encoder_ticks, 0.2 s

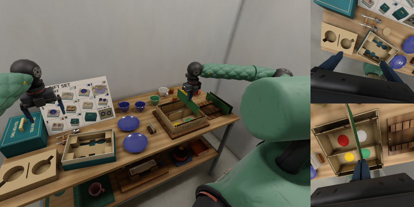R joints 97 62 -90 122 -85 93 -115, 646 -293 179, 0 0 -100, -10 -100 0, 2. L joints 118 66 -106 101 -77 98 -146, 735 473 295, 0 0 -100, 0 -100 0, 110. Torso joints 573. Base. Camera 46 355 755, 68 -43 -59, -52 -85 2
3150,2756,1026,3433,1086,3111,741,2,3393,2798,845,3197,1169,3159,392,110,573,0,0,2048

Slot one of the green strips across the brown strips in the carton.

3152,2683,1025,3428,1090,3101,808,0,3394,2799,846,3198,1170,3159,392,110,572,0,0,2048
